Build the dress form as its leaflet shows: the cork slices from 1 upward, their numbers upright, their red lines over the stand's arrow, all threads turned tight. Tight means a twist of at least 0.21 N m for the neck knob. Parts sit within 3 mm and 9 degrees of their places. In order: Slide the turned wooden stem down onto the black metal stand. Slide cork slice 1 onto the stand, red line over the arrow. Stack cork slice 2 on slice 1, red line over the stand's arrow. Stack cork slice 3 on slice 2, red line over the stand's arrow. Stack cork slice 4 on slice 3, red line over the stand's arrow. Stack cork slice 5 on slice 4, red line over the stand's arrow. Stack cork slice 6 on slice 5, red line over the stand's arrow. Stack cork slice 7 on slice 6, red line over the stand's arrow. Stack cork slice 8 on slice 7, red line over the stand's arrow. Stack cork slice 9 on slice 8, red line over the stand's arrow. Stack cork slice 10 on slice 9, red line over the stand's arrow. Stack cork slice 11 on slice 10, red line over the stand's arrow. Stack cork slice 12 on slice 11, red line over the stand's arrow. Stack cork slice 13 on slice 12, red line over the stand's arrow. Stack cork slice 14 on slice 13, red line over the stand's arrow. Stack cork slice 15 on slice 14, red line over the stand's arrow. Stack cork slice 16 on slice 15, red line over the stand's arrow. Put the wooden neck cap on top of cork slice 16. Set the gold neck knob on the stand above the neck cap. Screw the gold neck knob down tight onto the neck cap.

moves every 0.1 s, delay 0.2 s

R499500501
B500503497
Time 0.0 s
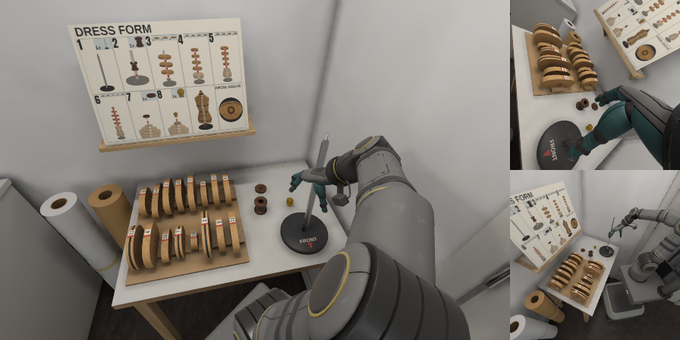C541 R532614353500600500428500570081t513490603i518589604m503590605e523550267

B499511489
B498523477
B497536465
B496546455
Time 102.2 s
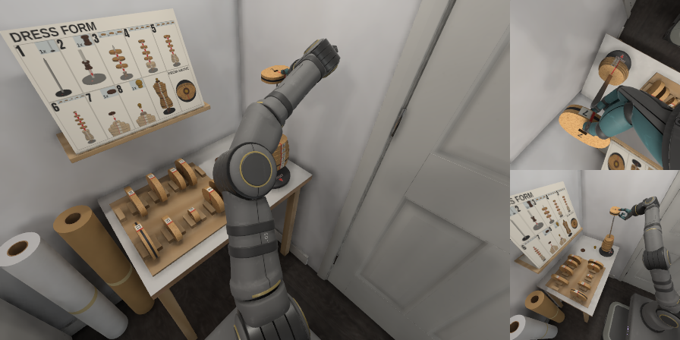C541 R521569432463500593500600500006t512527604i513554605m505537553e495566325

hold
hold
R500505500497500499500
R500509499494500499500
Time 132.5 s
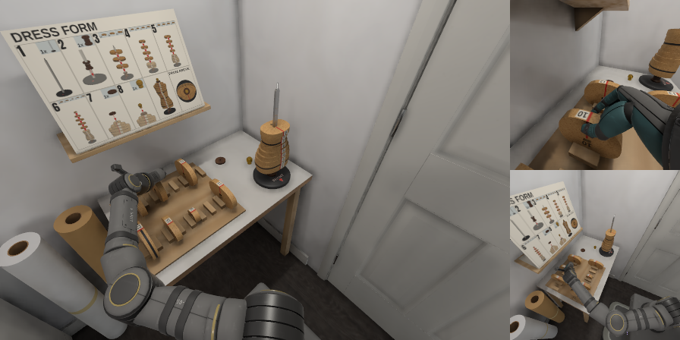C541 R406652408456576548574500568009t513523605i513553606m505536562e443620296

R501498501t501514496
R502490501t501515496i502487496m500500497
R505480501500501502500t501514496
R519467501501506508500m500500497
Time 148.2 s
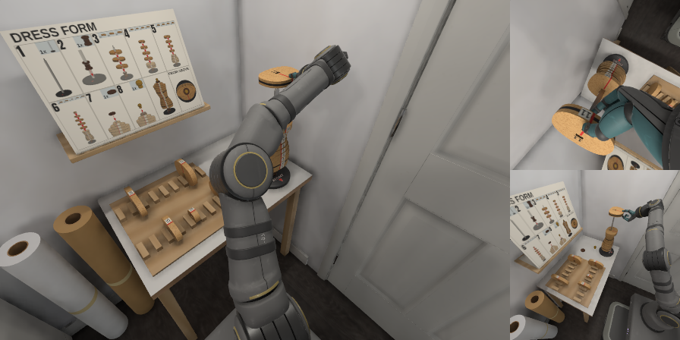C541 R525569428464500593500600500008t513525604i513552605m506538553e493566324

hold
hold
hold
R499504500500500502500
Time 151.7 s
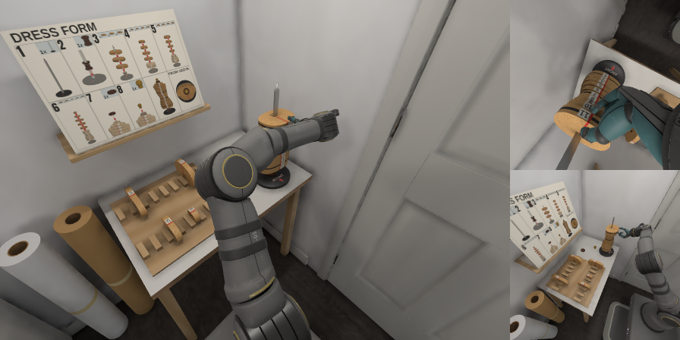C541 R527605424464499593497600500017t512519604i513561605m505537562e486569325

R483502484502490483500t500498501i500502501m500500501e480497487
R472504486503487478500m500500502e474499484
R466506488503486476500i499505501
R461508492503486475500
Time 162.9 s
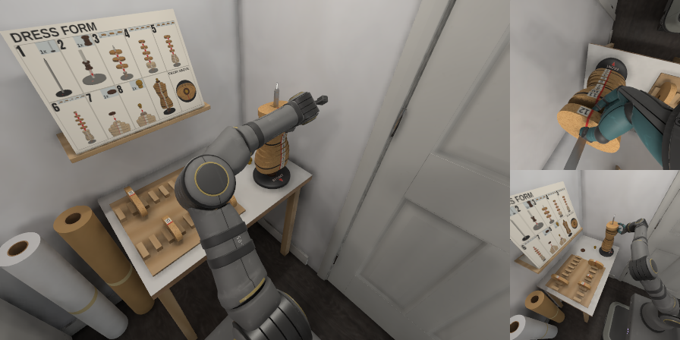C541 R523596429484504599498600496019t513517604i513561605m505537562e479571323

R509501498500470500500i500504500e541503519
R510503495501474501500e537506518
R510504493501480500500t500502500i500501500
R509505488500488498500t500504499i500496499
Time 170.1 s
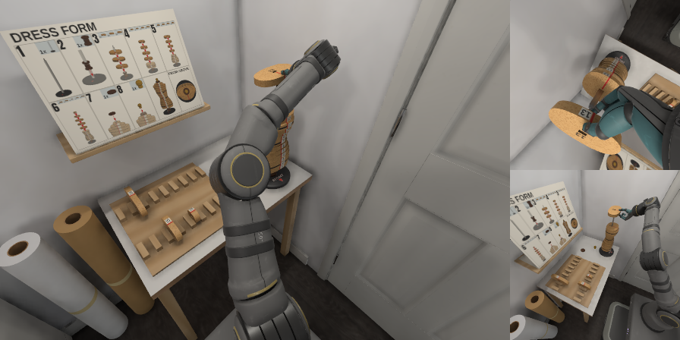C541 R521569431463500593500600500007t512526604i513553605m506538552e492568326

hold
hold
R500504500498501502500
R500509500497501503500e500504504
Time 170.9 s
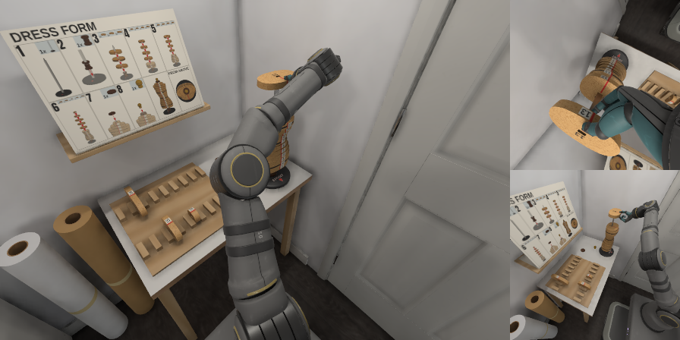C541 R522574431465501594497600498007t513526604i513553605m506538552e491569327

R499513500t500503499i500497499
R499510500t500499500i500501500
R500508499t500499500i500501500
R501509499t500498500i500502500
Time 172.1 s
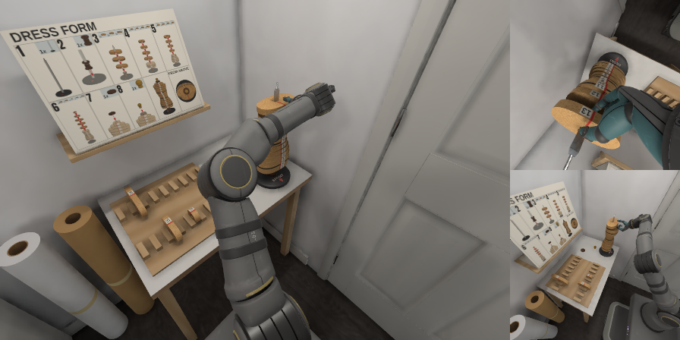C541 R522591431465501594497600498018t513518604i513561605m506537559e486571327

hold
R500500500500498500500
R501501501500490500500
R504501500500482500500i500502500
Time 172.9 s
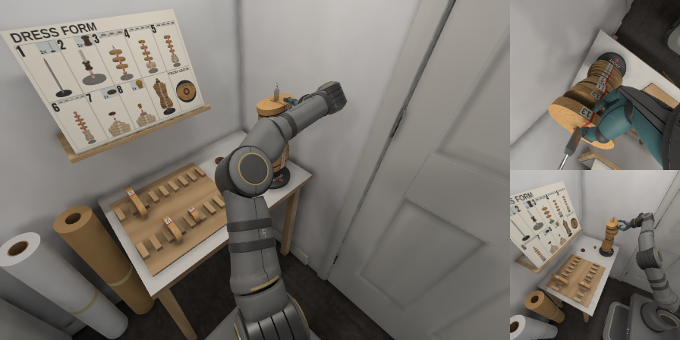C541 R523591430446501584497600497018t513518605i513560605m506537562e496573331

R503504487501498499500t500505499i500496499
R496501482501498497500t501508499i501492499m500500498e486493492
R476499477502496492500i501492499m500500497e468488482
R453500475503493486500t500498501i500502501m500500501e453487472
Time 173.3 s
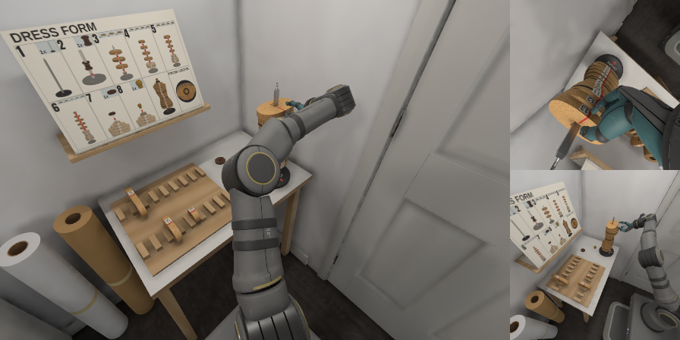C541 R524593426442501582499600497013t513522604i513557605m506537562e495572330

R436505475505491482500i499505501m499500502e445489464
R432512477505490480500e444496461
R431519480505489479500e446503461
R431524482505489478500e449510462
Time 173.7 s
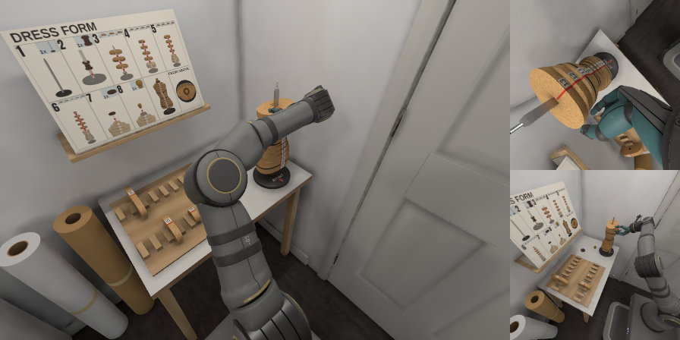C541 R505595416436509576518598504014t513521605i513558605m505537562e477568318

R431527483506489478500e452516462
R432527483506489478500e455522461
R432528484506488477500e460526461
R432528484506488477500e464530462
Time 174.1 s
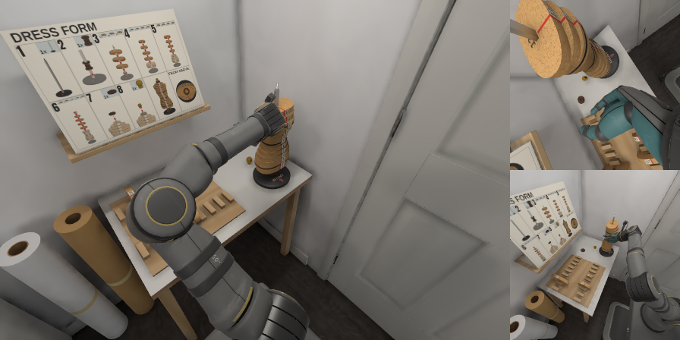C541 R480605409430522568543589515015t513520605i513559605m505537562e459573304

R432530485506488476500e468533463
R433530486506488476500e472537465
R433532486506488475500
R433532487507487475500
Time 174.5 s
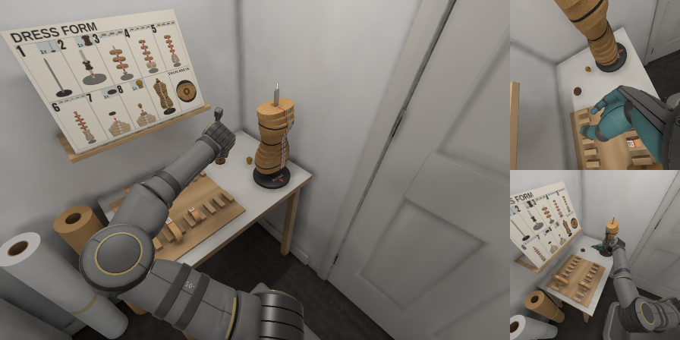C541 R455616403430539560564571530015t513520605i513559605m505537562e447585291

R432533487507487475500
R433533487507487476500e489543479
R432533486506488475500e492545484
R433533486507488475500e495545490
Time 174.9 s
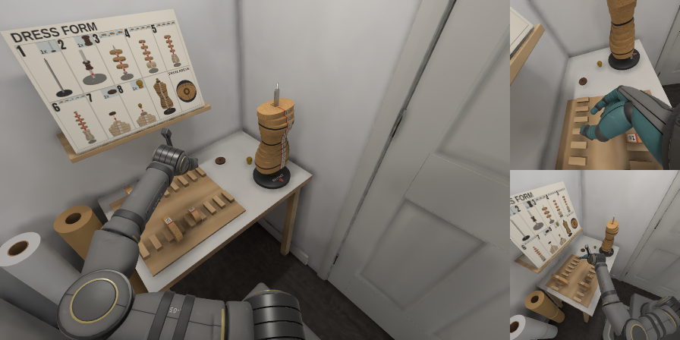C541 R431628398436555553577544547015t513520605i513559605m505537562e442599281

R432533487507487475500e498543498
R434533488507487476500
R441533490505489479500
R451532493504491483500
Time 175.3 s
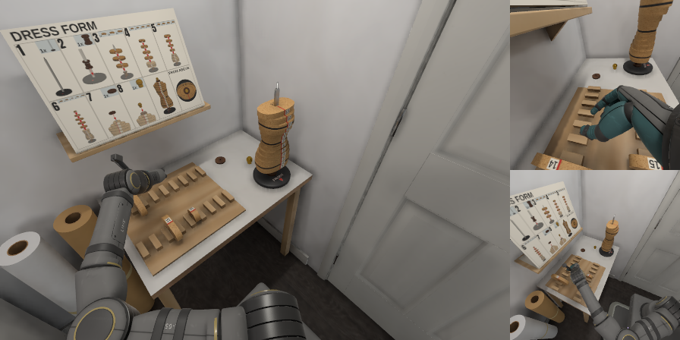C541 R406641393448570549578514561015t513520605i513559605m505537562e441615279

R469527499503494490500
R484521503
R495512504
hold
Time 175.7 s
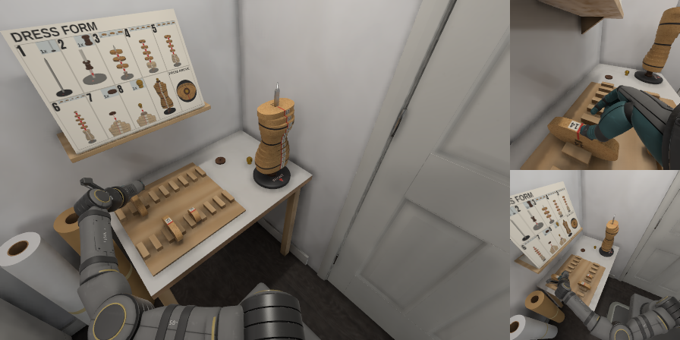C541 R393651391456575549573499568015t513520605i513559605m505537562e442622285

hold
hold
hold
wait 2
R501499501
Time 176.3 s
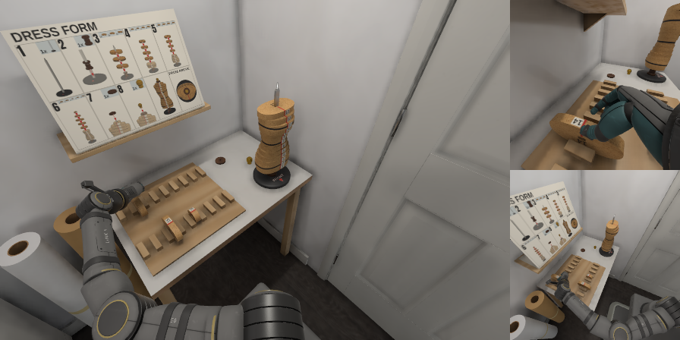C541 R393653392455575548573500568015t513520605i513559605m505537562e442623286

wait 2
R500502502
R498506503499500500500
R497511505
R496515506t500505500i500497500
R496514506t500507500i500495500
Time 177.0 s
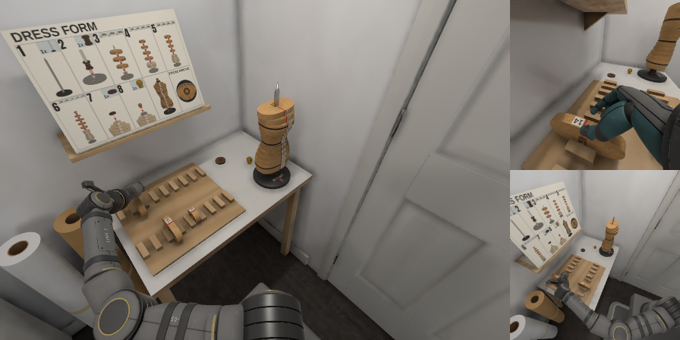C541 R392655392455576548573500568015t513520605i513559605m505537562e442623288

R497511504t500507500i500495500
R499506502t500506500i500494500
Rt500503499i500497499
Rt500508497i501492497m500500499
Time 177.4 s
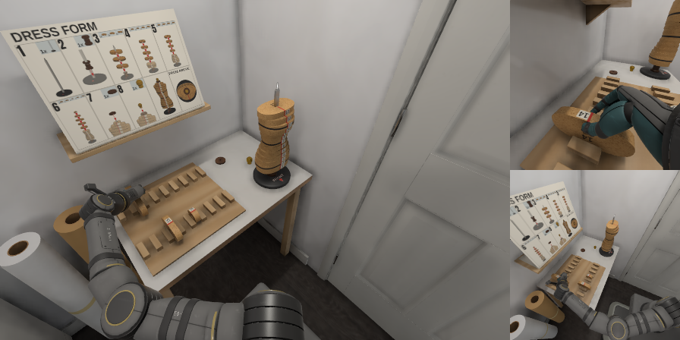C541 R390659394455576548573500568008t513526605i513555606m505537562e443624290

R500500501t501513495i502487496m500500497
Rt501515495i502487496
R501498501m500500497
R502490501i502487496m500500497
R505480502500501501500
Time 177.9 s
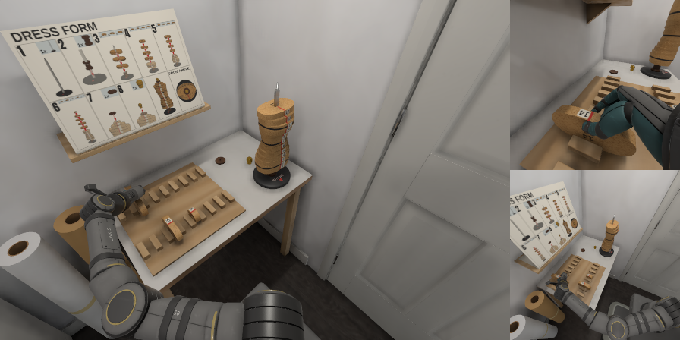C541 R390659394455576548573500568006t513527604i513554605m505537560e443624291

R518468506500504506500m500500497e497490491
R534459511501508511500
R548455514501512516500
R555456515501514518500t501513496m500500498
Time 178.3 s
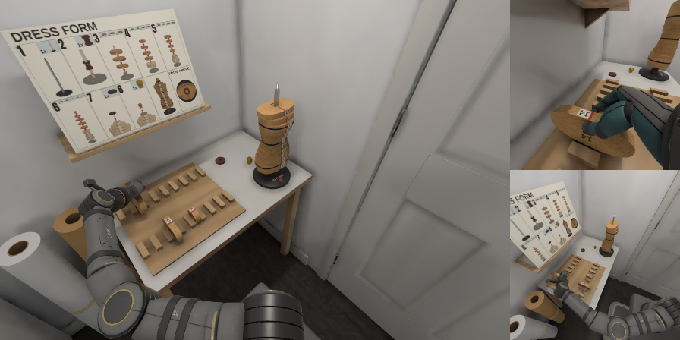C541 R394651395454574549575503566006t513527604i513554605m505537556e442621288

R557458515501515520500e498479491
R558459515501515521500
R559459515502516521500m500501498
R559459515501516521500
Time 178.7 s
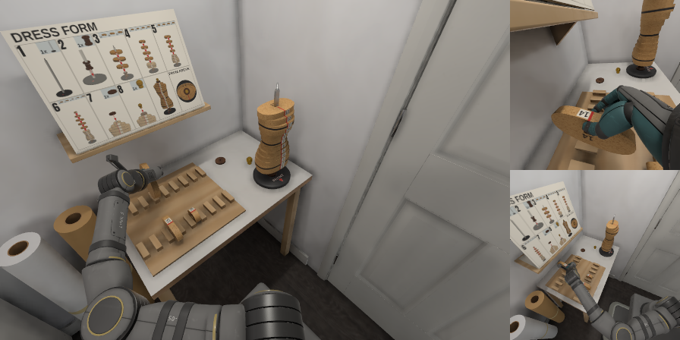C541 R416633402446559560583524551006t513527604i513554605m505537554e441613284

R558460515501516521500e503473509
R558460516501516522500e505472513
R558460516502517522500e506474514
R558460515502517522500e509471518
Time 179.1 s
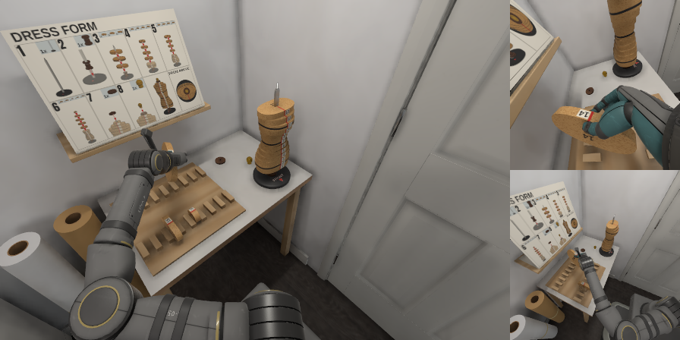C541 R434620407445546570582543537007t513527604i513554605m505538553e441602286

R557459515501516522500e511472520
R557460515501516522500
R557459515501516522500
R557460515502516521500
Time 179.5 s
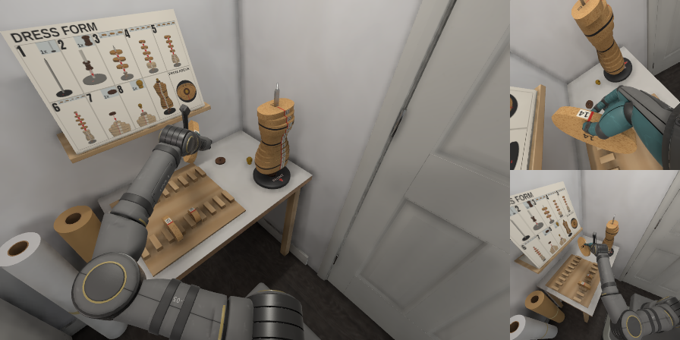C541 R455605413450529581573565521007t513527604i513554605m505538553e445592294

R557459516502516521500e522474527
R556460516501516522500e525477529
R556459516501516522500e528477530
R556459515502516522500e531478529
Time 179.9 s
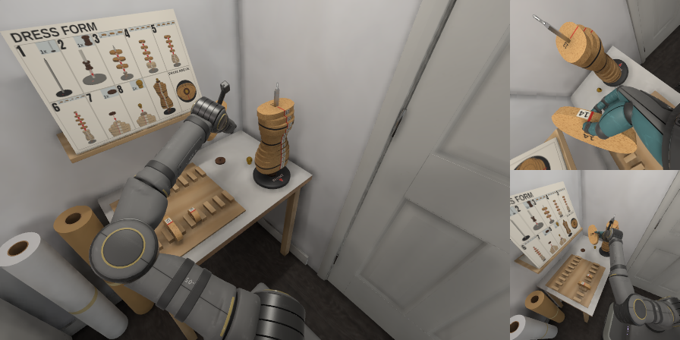C541 R476589419461516591556583509007t513527604i513554605m505538553e453582303

R557459515502516522500e535479529
R556460515502516522500e540481529
R556464516502516522500e543484529
R553472517502515521500e543489528
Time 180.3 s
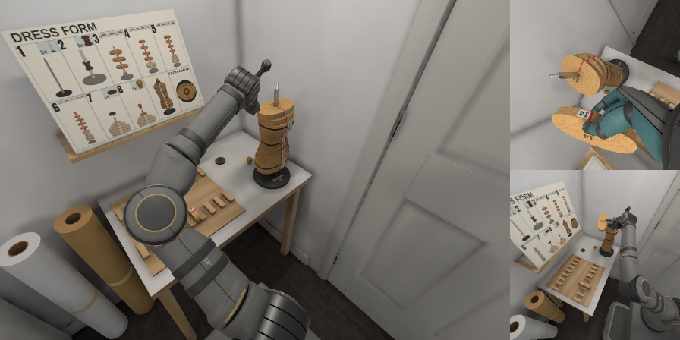C541 R497574425478506597531595501007t513527604i513554605m505538553e465574314

R545491518502514519500
R534508517501511516500
R519513512501507510500
hold
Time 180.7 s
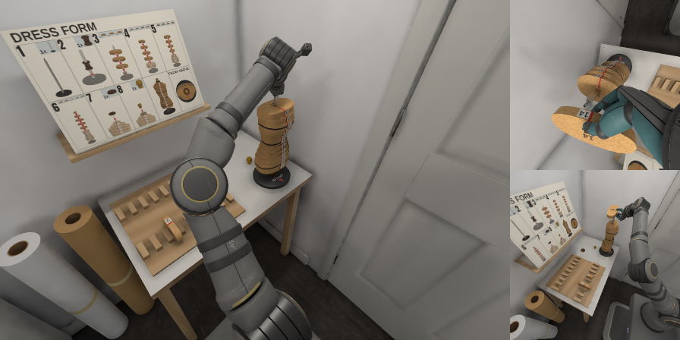C541 R516567431496501600506600499007t513527604i513554605m505538553e478572323

R501502501
hold
hold
Rt503513496
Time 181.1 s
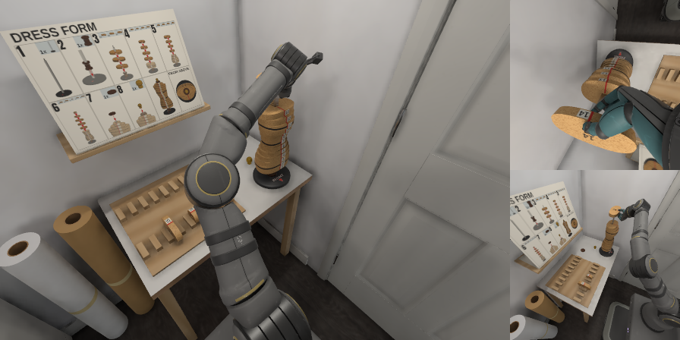C541 R520569433500500600500600500007t513527604i513554605m505538553e480572324

hold
R499500500
hold
R499500499
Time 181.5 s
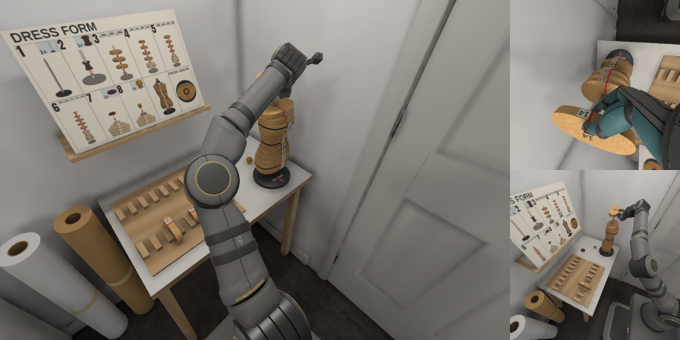C541 R520569433500500600500600500007t514527604i513554605m505538553e480572324

hold
hold
hold
R500504500498500499500
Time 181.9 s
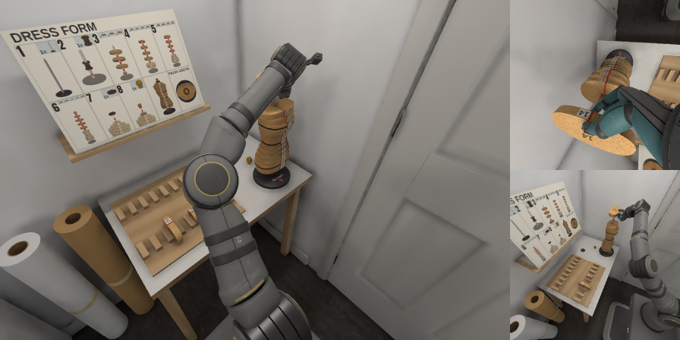C541 R519569433500500600500600500007t514527604i513554605m505538553e479572324

R500509500496499498500
R500515500
R500518500
R499518500
R499516500t501510497i501490497
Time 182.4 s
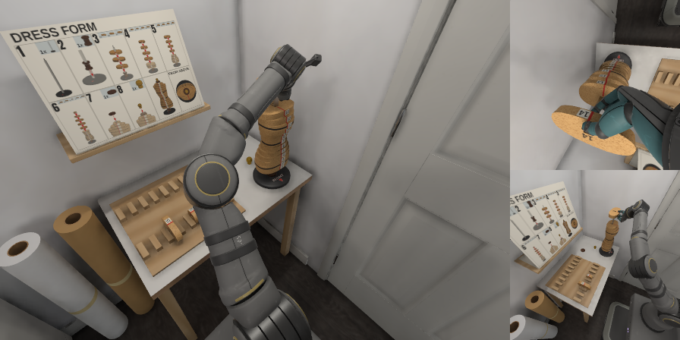C541 R519573433499504600502600496007t514527604i513554605m505538553e478573324

R500512500t500503499i500497499e494505501
R500510500t500499500i500501500
R502508499500495500500t500499500i500501500
R503507499500490500500t500498500i500502500
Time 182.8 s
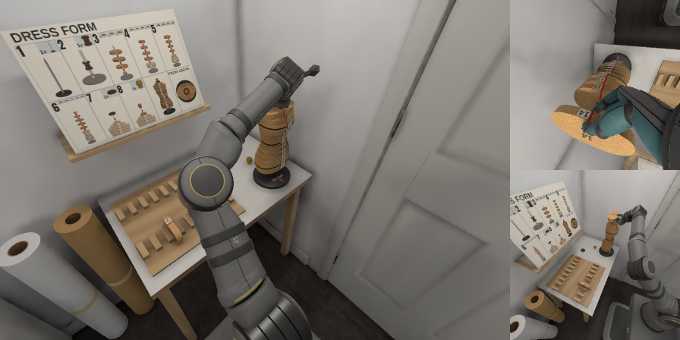C541 R519579433499504600502600497008t513526604i513555605m505538553e476575324

R504505499500490500500t500498500i500502500
R502506499500493500500t500493500i500505500m500499501
R500508500500496500500i500505500m500499505
R500512500500496500500m500498506
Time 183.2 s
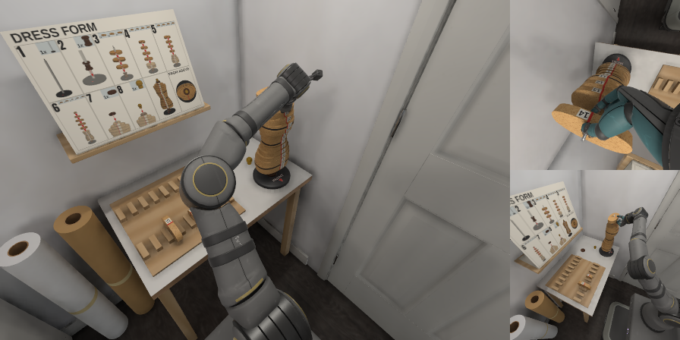C541 R520582433489504599502600497012t513523605i513558605m505538553e478573325

R500512500500497500500m500499506
R501509500500497500500m500500505
R500505500
Rm500500502
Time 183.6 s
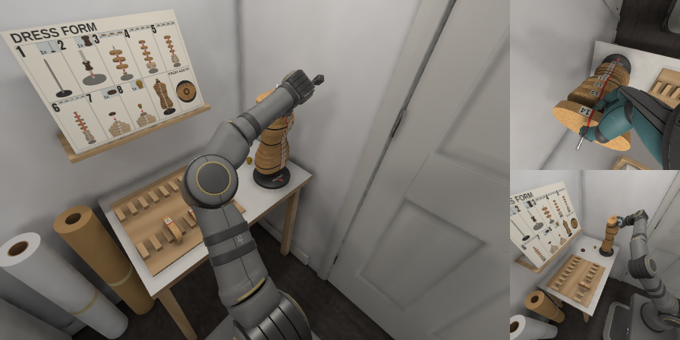C541 R520586433485503599502600497019t513518605i513563605m505536559e479573325

hold
Rm500500501
hold
R500501501500499500500t499500500
R502501500500491500500i499502500
R504501500500481500500e525498510
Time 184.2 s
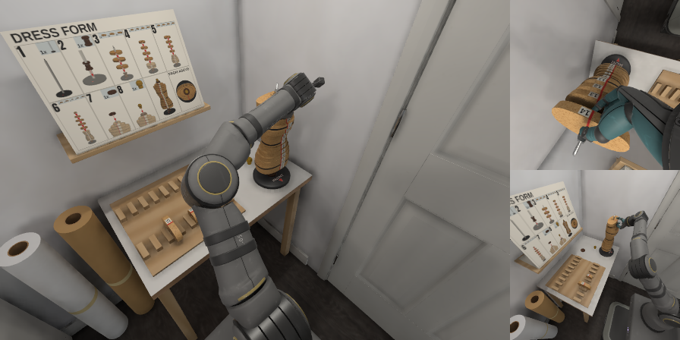C541 R520586433483504599502600497018t513518605i513561605m505536562e479573325

R507502499500472500500i499503500e538499515
R509502498500469500500i500504500e544502517
R510503496500475500500e538503514
R510505493500483500500t500501500i500502500
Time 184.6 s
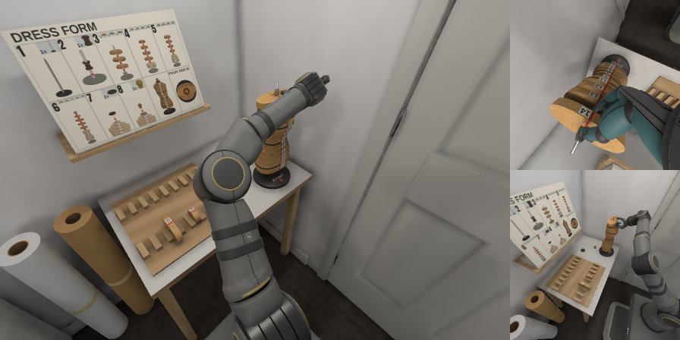C541 R521586432456504590503600497017t512518605i512560605m505536562e490572329

R508504487501490499500t501505499i501496499
R506502481501493496500t501508499i501492499m500500498
R497500475501492489500t501508499i501492499m500500497
R486501471501489483500t500507499i500493499
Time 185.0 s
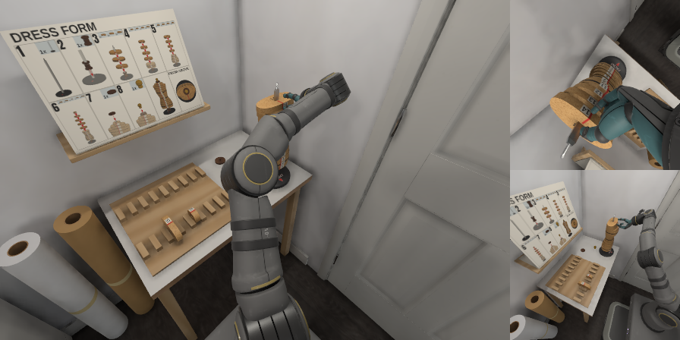C541 R523588429443504582505600498014t513520604i513558605m505536562e496572330

R476506468501486478500t499495501i499505501m500500502e466492482
R469512468501484477500m500500502e460495480
R462520470501484476500e455500477
R457526471501484476500m500500501e453503473
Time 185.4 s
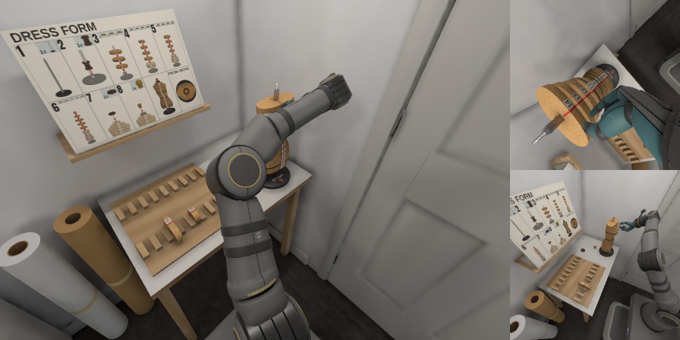C541 R518590418434516573526597502009t513524604i513555605m505536561e485569324

R453533472501484476500e450509470
R450537473501484476500e450515467
R448540474501484475500e451520465
R447540473501484475500e453525461
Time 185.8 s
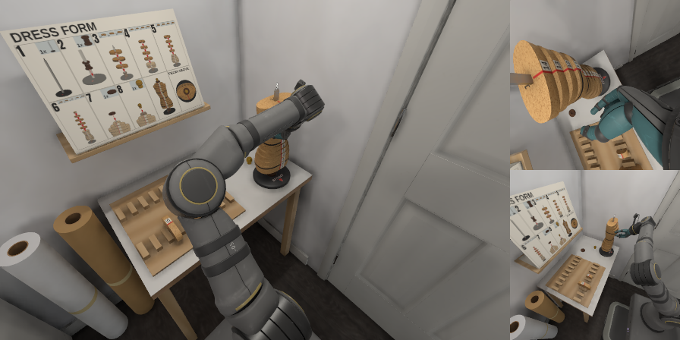C541 R503601406428535560552585512015t512520605i513559605m505536562e467571313

R447539473501484476500e457528458
R447538472501485476500e462532455
R446536472501485476500e467535452
R445535471501485476500e472538450
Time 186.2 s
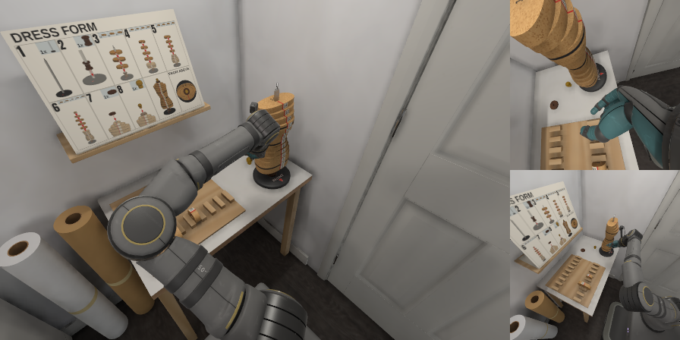C541 R484616396432556547571565526015t512520605i513559605m505536562e451581298

R444534471500484477500e479538450
R444534471500484477500e485540450
R444534470501484476500e491543451
R443533470501484476500e496543454
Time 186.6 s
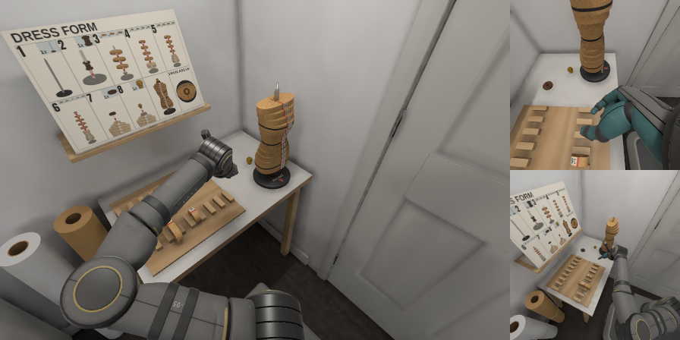C541 R464629385444575536581541542015t512520605i513559605m505536562e443595279

R443533470501484477500e501541459
R444533471501485477500e504538466
R450533474501487480500e506535474
R459532479501489483500
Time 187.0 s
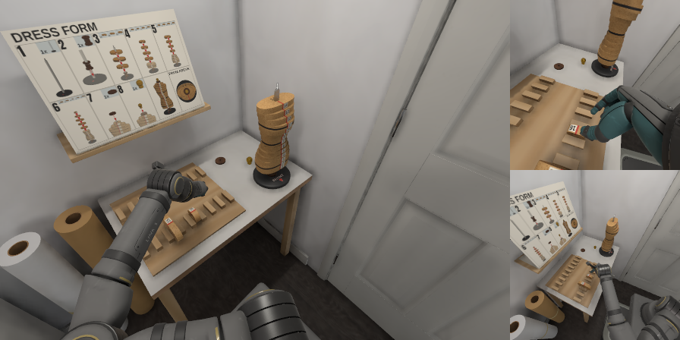C541 R444642373462588528580516558015t512520605i513559605m505536562e442611264

R475528488500493490500
R488522496
R497512500
R500505501
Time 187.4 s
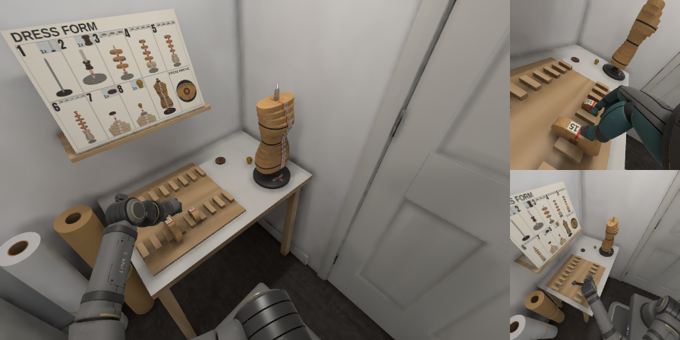C541 R431653366477594526573500568015t512520605i513559605m505536562e444619259

R501501501
hold
hold
hold
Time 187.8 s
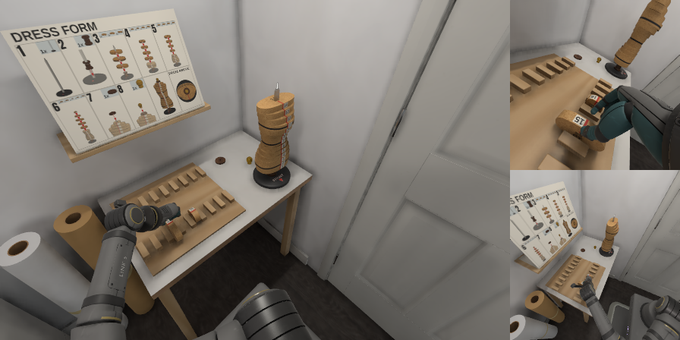C541 R431655366477594525573500568015t512520605i513559605m505536562e444619259

hold
R501500501
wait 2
R500506501
R500513502t501504500i500498500
R500517502t501507500i500496500
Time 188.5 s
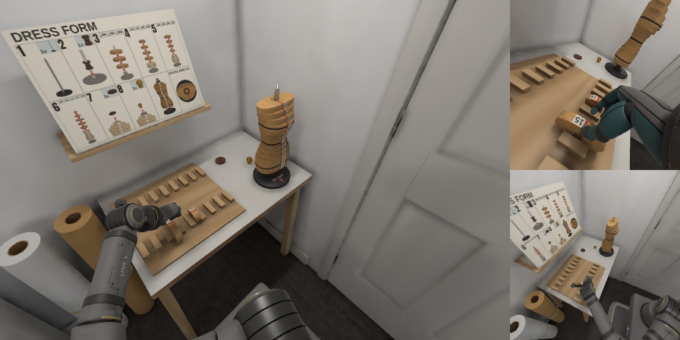C541 R431656366477594525573500568015t512520605i513559605m505536562e444619259

R500516502t500506500i500496500
R500511501t500505500i500496500
Rt499500500i500495500e501506500
Rt500504499i500497499
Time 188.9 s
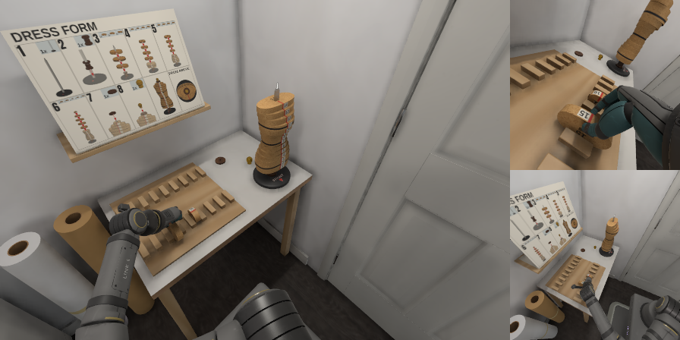C541 R431662367477594525573500568008t513525605i513555605m505536562e444621259

Rt501510497i501493498m500500498
Rt502515495i502489496m500500497
R500498501i502488496
R501490501t501514496i502487496m500500497
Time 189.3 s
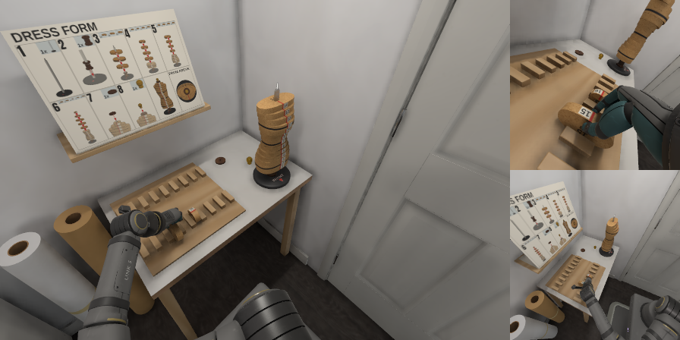C541 R431662367477594525573500568006t513526604i513554605m505536561e444623259

R503479502500501502500
R512463507500506508500m500500497
R521451513501511515500e495473509
R530444519501515520500
